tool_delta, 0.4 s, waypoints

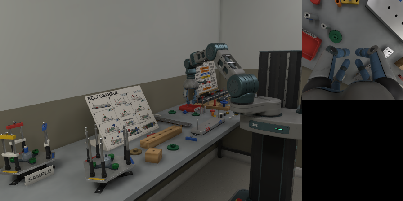R 264 368 1598, 0 100 0, -77 0 -64, 28, tips 0 -23 157, 24 0 157, 0 24 158, -24 0 157. Base. Camera 492, -1 22 98, 100 4 0

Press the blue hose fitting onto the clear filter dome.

R500500500500500500501t500500500i500500500m500500500r500500500 B394500500
